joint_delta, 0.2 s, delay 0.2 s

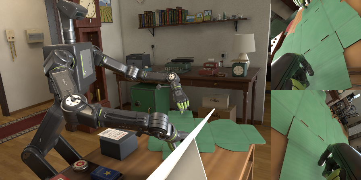R joints 45 51 -45 58 105 -58 -92, 572 -390 12, 30 -3 -95, 35 93 9, 29, tips 16 15 108, 16 75 107, 6 43 74, -10 40 66, -21 39 60. L joints 56 20 -55 55 86 -60 -69, 601 81 10, 16 -6 -98, -14 99 -8, 28, tips 16 -16 107, 16 -75 107, 6 -44 74, -10 -40 66, -22 -39 59. Torso joints 421. Base. Camera 518 -1173 490, -13 96 -25, 99 12 -7

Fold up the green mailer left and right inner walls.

R508509496544490502547490t504509493i500500500m500500500r500500500l501500499 L512496496526491493539483t503494497i500500500m500500499r500500499l500500500
